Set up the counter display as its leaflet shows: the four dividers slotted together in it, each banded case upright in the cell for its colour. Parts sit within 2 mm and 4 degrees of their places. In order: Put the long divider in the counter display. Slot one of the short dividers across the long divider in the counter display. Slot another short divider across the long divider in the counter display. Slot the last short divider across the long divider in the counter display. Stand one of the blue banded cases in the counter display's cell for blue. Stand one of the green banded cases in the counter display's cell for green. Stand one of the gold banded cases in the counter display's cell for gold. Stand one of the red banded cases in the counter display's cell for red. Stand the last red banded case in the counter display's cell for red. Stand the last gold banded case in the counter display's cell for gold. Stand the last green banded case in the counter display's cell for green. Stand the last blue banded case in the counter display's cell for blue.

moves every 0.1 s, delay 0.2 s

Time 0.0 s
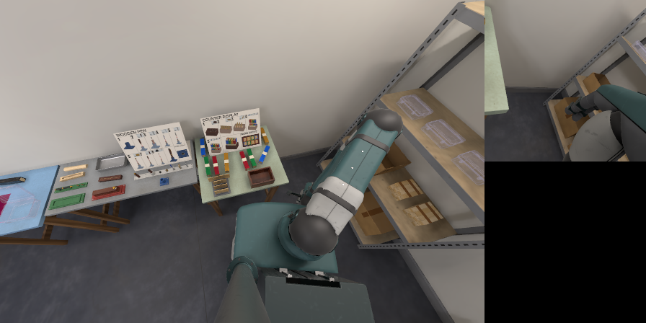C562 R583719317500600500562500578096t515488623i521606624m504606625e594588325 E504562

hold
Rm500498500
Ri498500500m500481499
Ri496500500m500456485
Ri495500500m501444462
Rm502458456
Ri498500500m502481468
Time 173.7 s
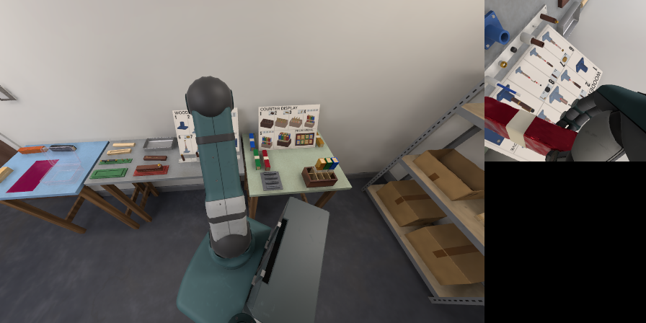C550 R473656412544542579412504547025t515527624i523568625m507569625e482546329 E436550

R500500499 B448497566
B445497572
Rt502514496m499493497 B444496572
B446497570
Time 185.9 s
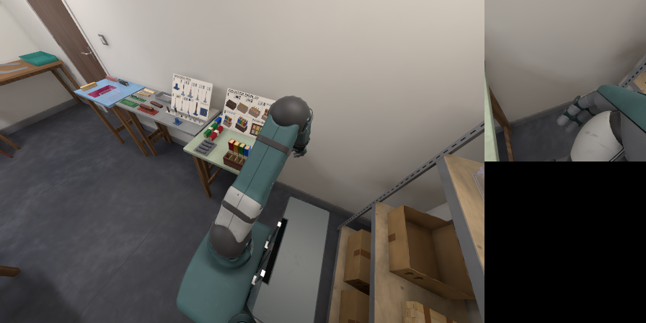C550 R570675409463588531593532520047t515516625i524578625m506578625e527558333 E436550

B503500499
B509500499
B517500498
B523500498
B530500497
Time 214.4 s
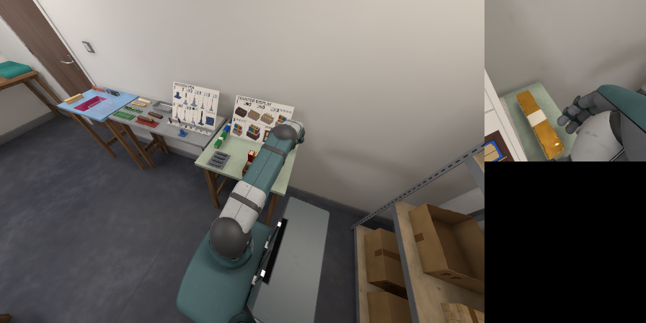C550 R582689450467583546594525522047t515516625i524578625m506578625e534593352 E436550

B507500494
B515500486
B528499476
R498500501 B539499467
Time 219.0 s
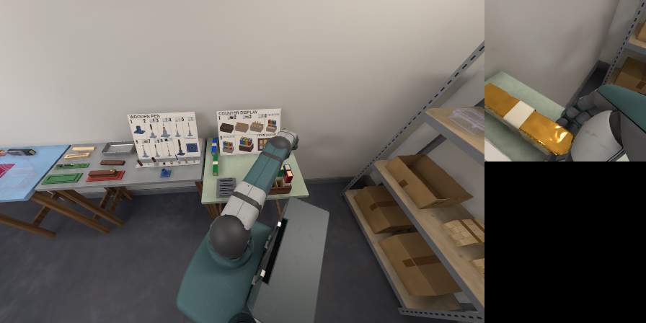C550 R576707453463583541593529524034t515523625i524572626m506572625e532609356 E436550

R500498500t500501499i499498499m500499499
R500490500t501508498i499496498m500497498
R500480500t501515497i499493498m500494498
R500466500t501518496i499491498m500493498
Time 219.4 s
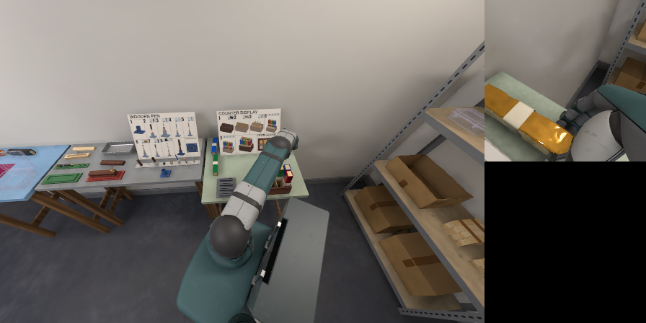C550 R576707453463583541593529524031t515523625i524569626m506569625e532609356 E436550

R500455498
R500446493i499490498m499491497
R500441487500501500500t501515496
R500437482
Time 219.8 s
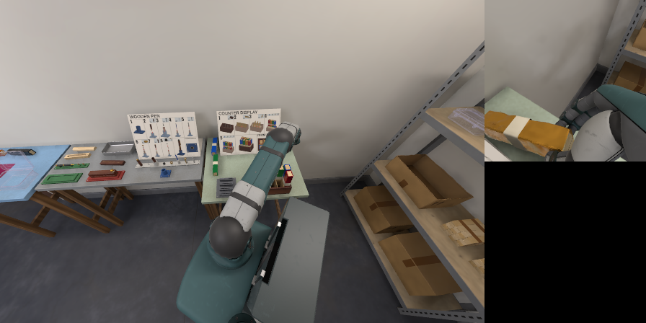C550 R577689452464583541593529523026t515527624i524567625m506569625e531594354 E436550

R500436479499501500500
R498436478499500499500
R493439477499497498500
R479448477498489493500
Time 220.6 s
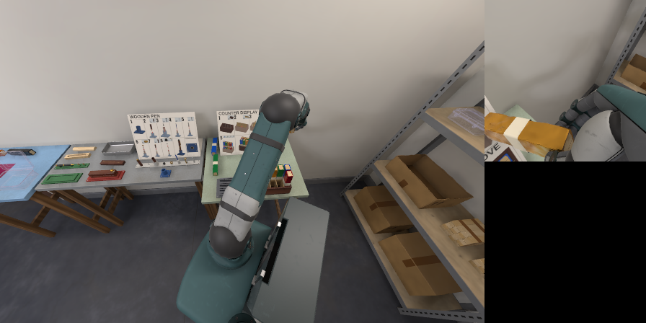C550 R568647435468588534591518538025t515527624i524566625m506568625e522558336 E436550

R452499489497472484500
R453499488498473484500
R453499488498473484500
R453500488498473483500
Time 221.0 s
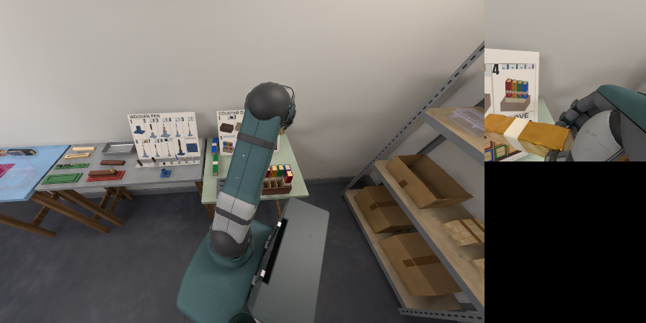C550 R547646428482597518567499574025t515527624i524566625m506568625e511547328 E436550

R453500489498473483500
R453500488499473483500
R453499488499474483500
R453500487500474483500
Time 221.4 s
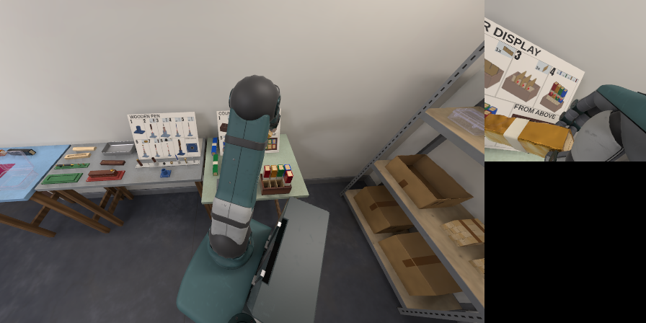C550 R530646423501599512532488594025t515527624i524566625m506568625e503542322 E436550

R454500487500474483500
R454501487501474483500
R455500487501474483500
R455501486502474482500
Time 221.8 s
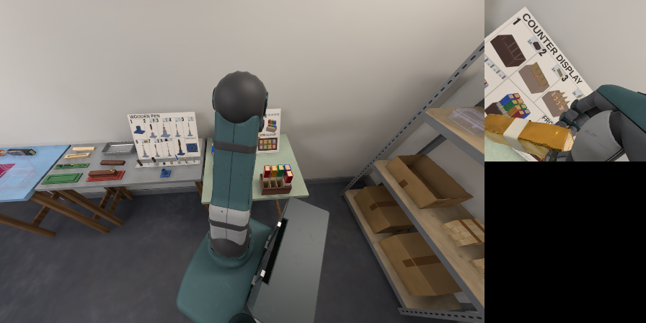C550 R512646417521596517492485598025t515527624i524566625m506568625e497539317 E436550

R455501486503474482500
R455501486503475482500
R456501486504475482500
R457501486505475482500t500516496m500492498
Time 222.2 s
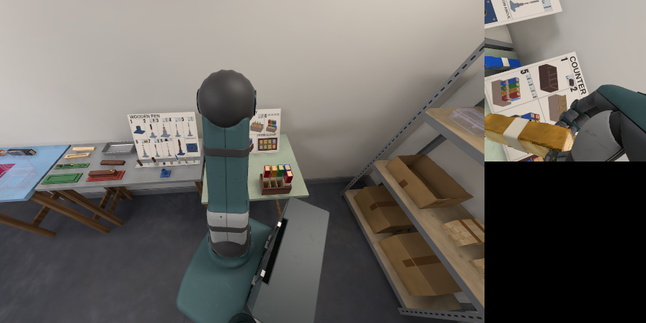C550 R497646413536589529457488590025t515527624i524566625m506568625e493537313 E436550

R457502486505475482500
R457505490506475482500
R459508497506477483500
R467514512505484488500
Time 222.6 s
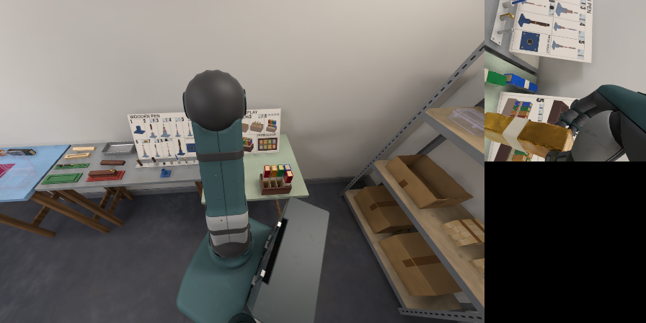C550 R481646408544575550426498568025t515527624i524566625m506568625e488536310 E436550

R478517526503491493500
R488516529
R494512522
R497505511
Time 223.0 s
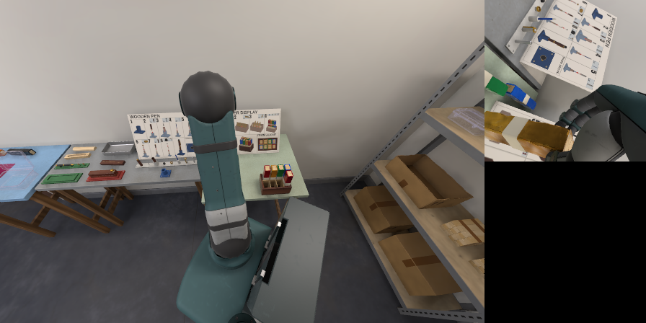C550 R469653416543564563414507551025t514527624i524566625m506568626e483541321 E436550

hold
R499500500
hold
hold
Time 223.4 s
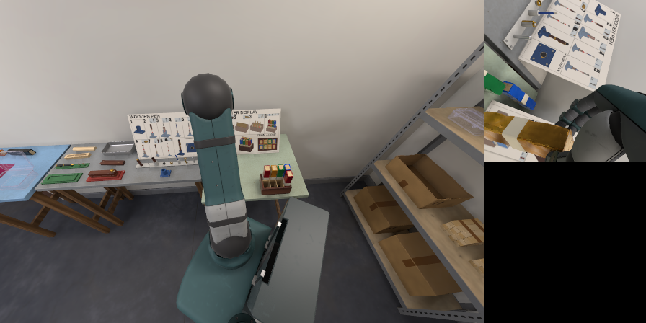C550 R469654419543564563414507551025t514527624i524566625m506568626e482542324 E436550

B497500502
B491500506
B483500510
B476500515
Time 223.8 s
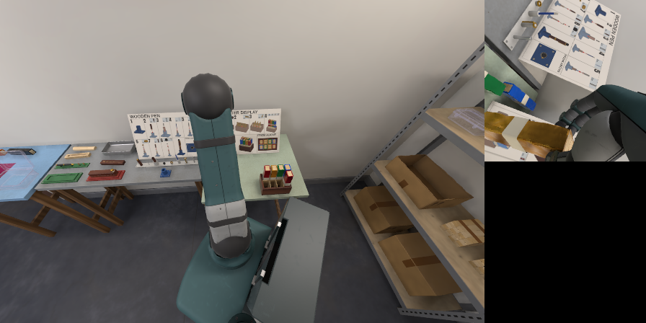C550 R469654419543564563415507551025t514527624i524566625m506568626e483543324 E436550

B469500519
B463499523
B457499527
R500499499 B451499530
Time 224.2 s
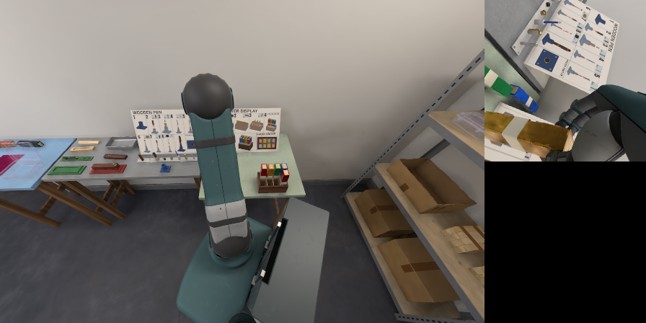C550 R469654419543564563415507551025t514527624i524566625m506568626e481543325 E436550

B446499532
B441498536
B436498540
B433497542
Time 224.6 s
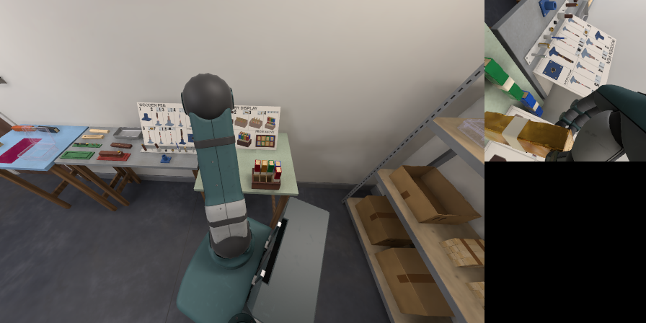C550 R469654419543564563414507551025t514527624i524566625m506568626e482542324 E436550

B430497543
B427497544
B425497544
B424497547
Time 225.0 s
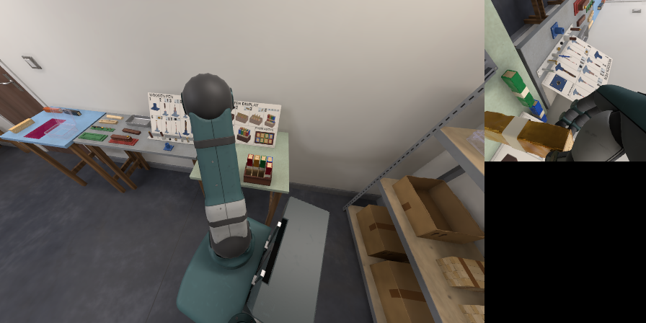C550 R469654419543564563414507551025t514527624i524566625m506568626e482542324 E436550

B424497547
B424497547
B425496546
B426497545
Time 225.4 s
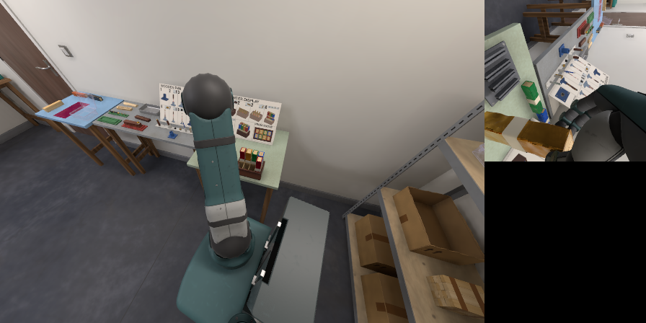C550 R468654419543564563414507551025t514527624i524566625m506568626e479542326 E436550

Rt502516496m500492497 B429497542
B432497541
B435497541
B439497537
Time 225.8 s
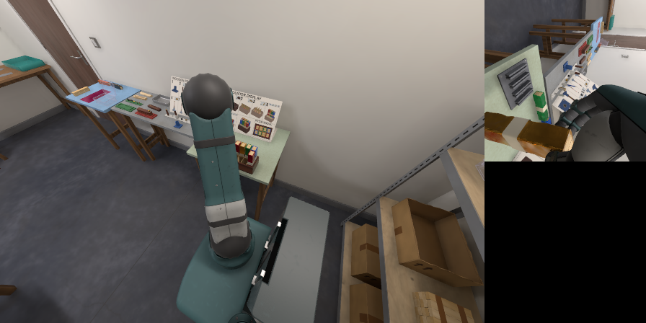C550 R468654419543564563414507551025t515527624i524566625m506568625e482542324 E436550

B444498534
B449498529
B454498526
B460499524
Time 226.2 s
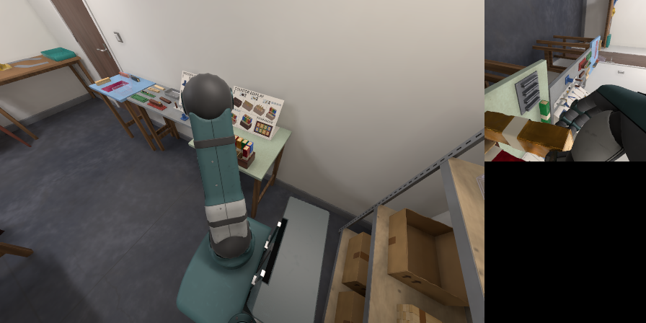C550 R468654419543564563414507551025t515527624i524566625m506568625e482542324 E436550

B467499519
B474499516
R500500501 B481499512
B487499507
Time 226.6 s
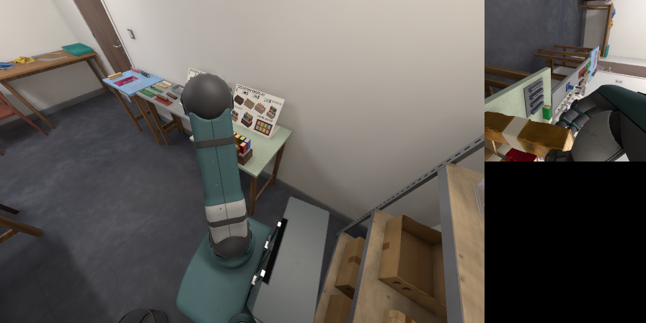C550 R468654419543564563414507551025t515527624i524566625m506568625e481542325 E436550

hold
hold
hold
hold
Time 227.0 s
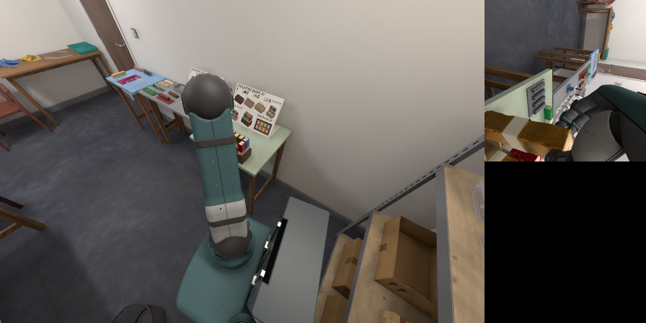C550 R468654419543564563414507551025t515527624i524566625m506568625e482542324 E436550

hold
hold
hold
hold
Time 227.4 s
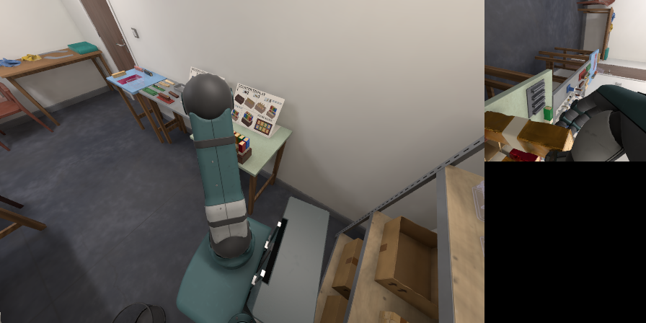C550 R469654419543564563415507551025t515527624i524566625m506568625e482542324 E436550

hold
R511500508498504502500 B500500500
R523500518497509504500
R534500526496513506500
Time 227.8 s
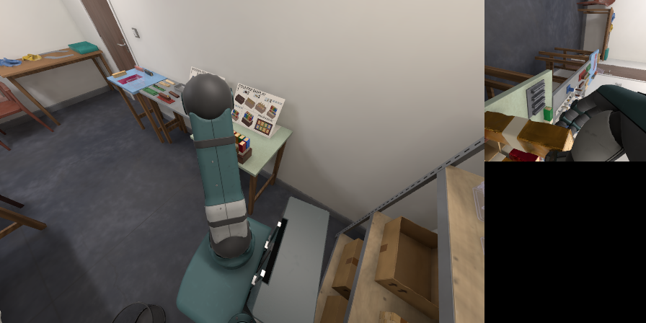C550 R469654419543565563415507552025t515527624i524566625m506568625e482542324 E436550

R538500529495514507500
R535499527496512505500
R529501522498509503500
R519505514
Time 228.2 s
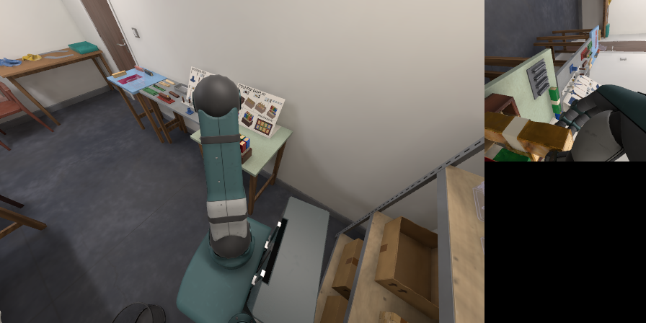C550 R482654429547572550425504566025t515527624i524566625m506568625e486545329 E436550

R511508508500503500500
R505506503
R502502501
hold
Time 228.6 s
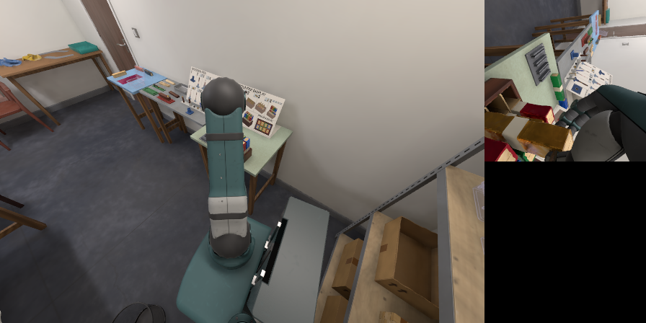C550 R490657434549574546429503571025t515527624i524566625m506568625e488548333 E436550

hold
R500503500
R500506500
R499507500
R499507500
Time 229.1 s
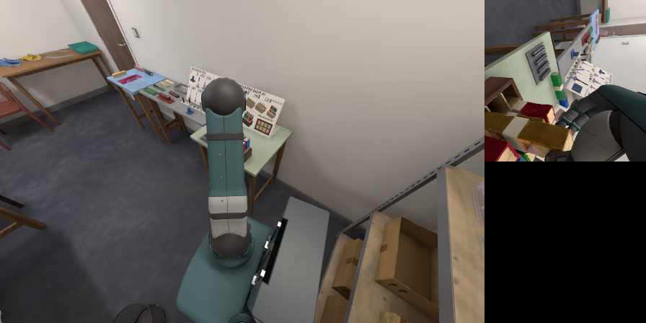C550 R490658435549574546429503571025t515527624i524566625m506568625e489549335 E436550

R500507500
R500507500
hold
hold
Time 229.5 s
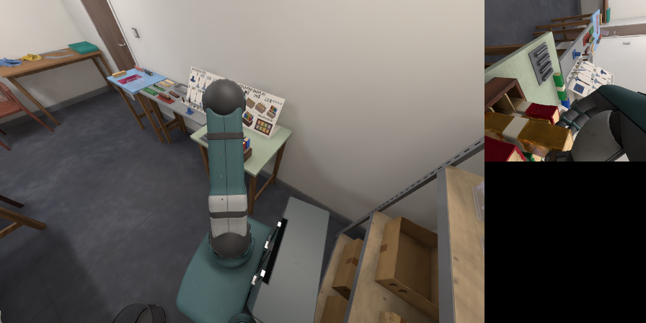C550 R490661435549574546429503571025t515527624i524566625m506568625e489551337 E436550

hold
R500509500500499499500t501514496i499493498m500493497
R500517501t501511497i499494499m500494498
R500520501t501509498i499495499m500495498
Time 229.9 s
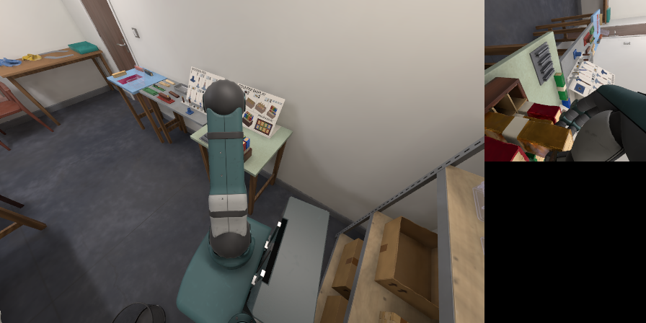C550 R490662435549574546429503571025t515527624i524566625m506568625e489551337 E436550

R500516501t501508498i499496499m500496498
R500509500t500507499m500496499
Rt500506499i499497499
R499500500t500506499m499497499
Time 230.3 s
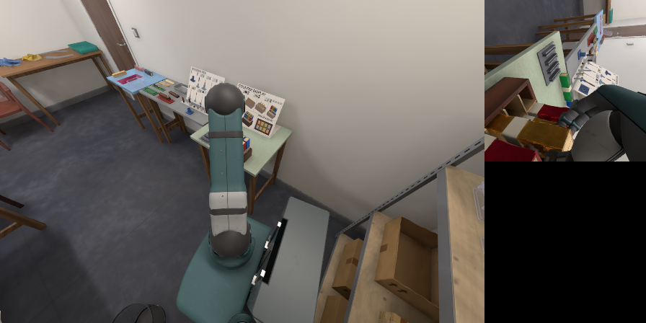C550 R490669435550573546429504570026t515526624i524567626m507568625e488555341 E436550

Rt500506499
R500500500t500504499i500498499m500498499
Rt500501500i500499500m501499500
Rt500499500i500501500m501501500
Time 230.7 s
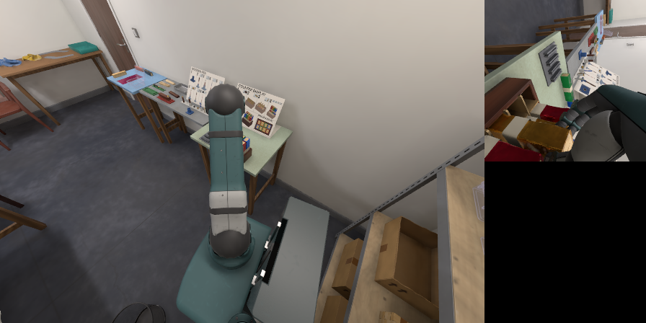C550 R490670435550573547429504570027t515525625i523567625m506568625e488555342 E436550

Rt500497500i500503500m500503500
Rt500495500i500505500m500505500
Rt500491500i500510500m500509500
Rt500493500m500507500
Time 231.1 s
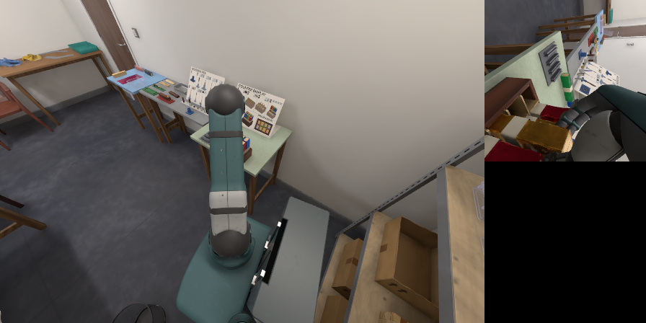C550 R490670435550573547429504570030t515523625i524568626m507569625e488555342 E436550

hold
Rt500499500
hold
R499498499
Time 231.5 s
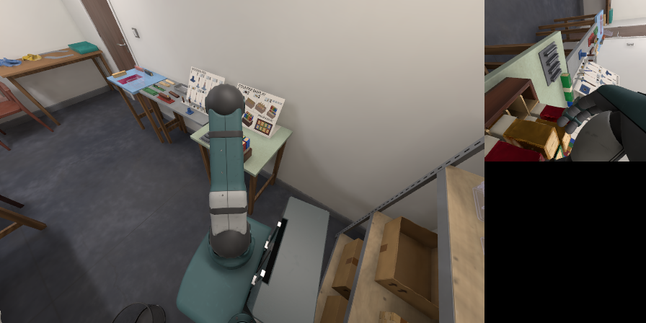C550 R490670435550573547429504570047t515515625i524578626m507578625e488555342 E436550

R496490495500499500500
R492481488
R490480478499501503500
R493484472498504507500
R509490480496512512500
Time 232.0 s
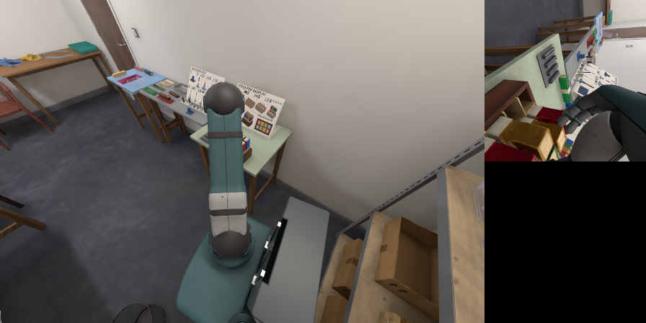C550 R488666433549573547428504569047t515516625i524578626m507578625e488552338 E436550

R526495493494519516500
R537498500494523518500
R539498501494525518500
R539497500495525518500
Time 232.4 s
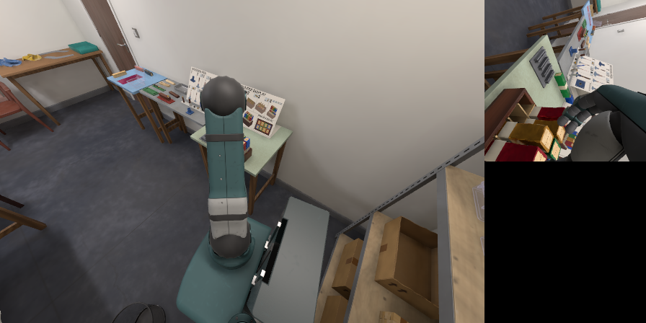C550 R491661425543583536439497580047t515516625i524578626m507578625e490547332 E436550

R539497500496525517500
R539498500497525516500
R539499500497525516500
R539499499497526516500
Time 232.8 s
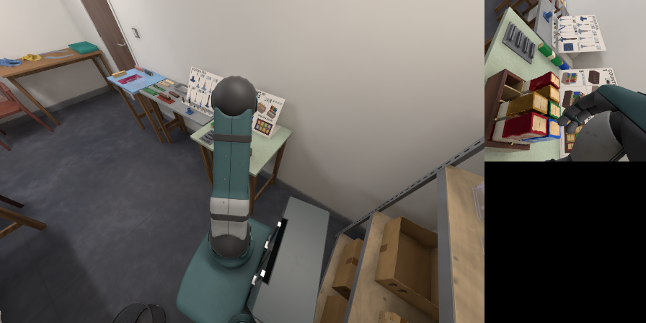C550 R507661424527595515477492597047t515516625i524578626m507578625e497547331 E436550

R540499498498526516500
R540499498499526515500
R540499498499526515500
R540499498499526515500
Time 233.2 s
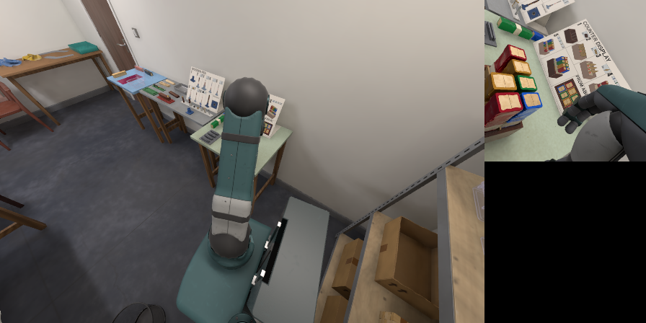C550 R520661424510599505511494599047t515516625i524578626m507578625e502547331 E436550

R540499497499526515500
R539499496500526514500
R539499496500527514500
R539500496501527514500
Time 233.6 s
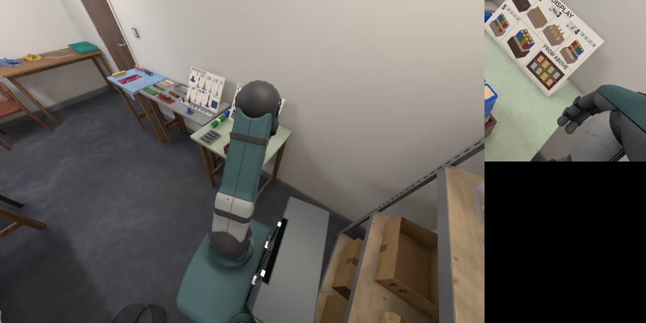C550 R537660423486599504552503585047t515516625i524578626m507578625e510550332 E436550

R540500496501527513500
R540500496501527513500
R539500496501527513500
R535500495501525512500
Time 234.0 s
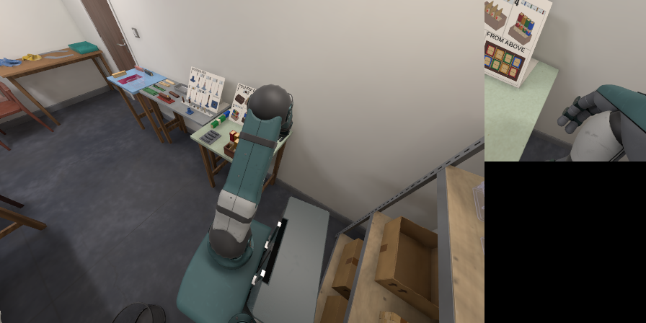C550 R550660422472595513576514563047t515516625i524578626m507578625e515552332 E436550

R530500496501521510500
R523500496500515507500
R517500497500510504500
R509500498500506502500
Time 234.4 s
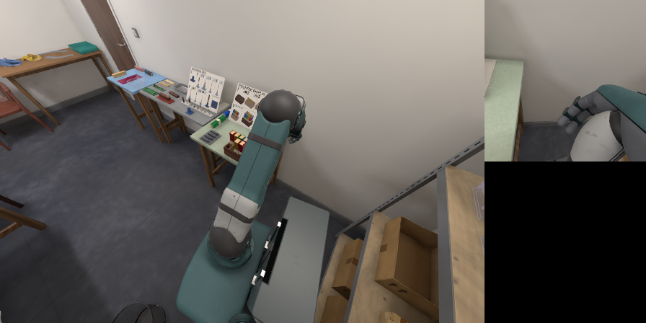C550 R564660421462589526590528533047t515516625i524578626m507578625e521555333 E436550

R503500499
hold
hold
B502500500
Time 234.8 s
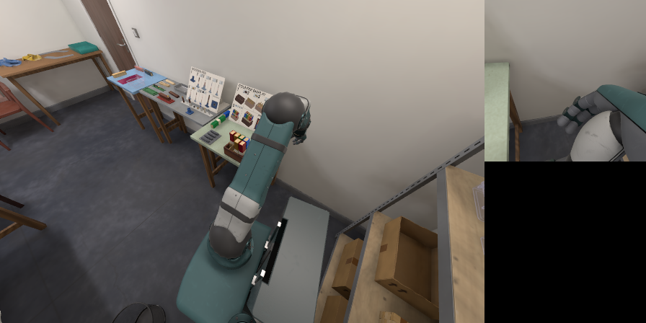C550 R568660421461587530591532524047t515516625i524578626m507578625e523556333 E436550

B507500499
B514500498
B522500497
B530500497
